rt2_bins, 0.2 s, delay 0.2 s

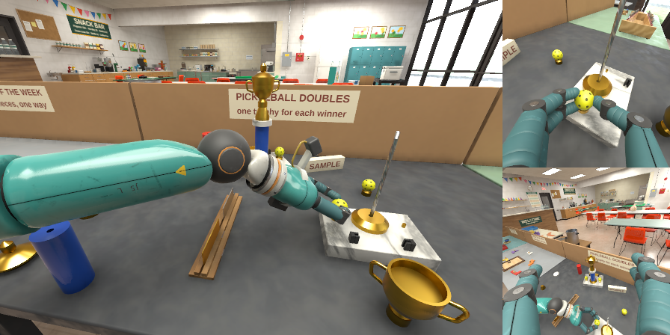R 441 -148 1299, 78 58 -23, 58 -81 -5, 126, tips 0 -75 146, 12 74 147, -12 74 147. L 523 -94 821, 35 -78 -52, -90 -44 5, 17, tips 0 17 144, 12 -17 146, -12 -17 146. Base. Head 9 26. Camera 198 14 1049, 89 14 -44, 16 -99 0

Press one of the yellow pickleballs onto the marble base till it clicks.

0 128 128 128 128 128 128 0 128 128 128 128 128 128 128 128 128 128 127 125 128 128 128 251 128 128 128 128 128 128 128 128 128 128 128 128 128 128
